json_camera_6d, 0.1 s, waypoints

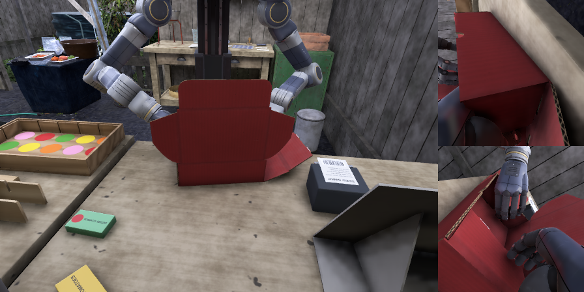R -92 22 715, 23 96 17, 97 -23 -1, 59, tips 15 10 124, 21 85 125, 4 83 125, -12 84 122, -28 86 109. L 111 52 764, 9 93 -36, 99 -7 8, 0, tips 15 -43 124, 21 -55 126, 5 -53 125, -12 -51 120, -28 -50 109. Base. Camera 445, 2 -87 -49
{"right": {"position": [-0.092, 0.022, 0.715], "rotation": [-0.030, -0.171, 0.985, 0.972, -0.234, -0.011], "gripper": 0.059, "thumb": [0.015, 0.010, 0.124], "index": [0.021, 0.085, 0.125], "middle": [0.004, 0.083, 0.125], "ring": [-0.012, 0.084, 0.122], "little": [-0.028, 0.086, 0.109]}, "left": {"position": [0.111, 0.052, 0.764], "rotation": [-0.046, 0.370, 0.928, 0.994, -0.071, 0.078], "gripper": 0.000, "thumb": [0.015, -0.043, 0.124], "index": [0.021, -0.055, 0.126], "middle": [0.005, -0.053, 0.125], "ring": [-0.012, -0.051, 0.120], "little": [-0.028, -0.050, 0.109]}, "base": [0.000, 0.000, 0.000]}

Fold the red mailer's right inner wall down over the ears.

{"right": {"position": [-0.092, 0.025, 0.715], "rotation": [-0.027, -0.151, 0.988, 0.973, -0.229, -0.008], "gripper": 0.051, "thumb": [0.015, 0.015, 0.124], "index": [0.021, 0.077, 0.125], "middle": [0.004, 0.079, 0.125], "ring": [-0.012, 0.080, 0.122], "little": [-0.028, 0.081, 0.109]}, "left": {"position": [0.112, 0.058, 0.768], "rotation": [-0.051, 0.362, 0.931, 0.995, -0.063, 0.079], "gripper": 0.000, "thumb": [0.021, -0.077, 0.104], "index": [0.020, -0.039, 0.118], "middle": [0.005, -0.042, 0.119], "ring": [-0.012, -0.049, 0.119], "little": [-0.027, -0.048, 0.108]}, "base": [0.000, 0.000, 0.000]}
